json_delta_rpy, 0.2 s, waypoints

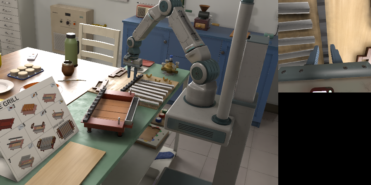R 535 -218 67, 0 0 -100, 100 0 0, 30. Base. Camera -164 1429 802, 33 -84 -43, -92 -39 7

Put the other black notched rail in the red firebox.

{"arm": {"position": {"x": 0.3, "y": 0.6, "z": -21.3}, "rotation": {"roll": -0.1, "pitch": -0.2, "yaw": 0.5}, "grip": 0.26}}
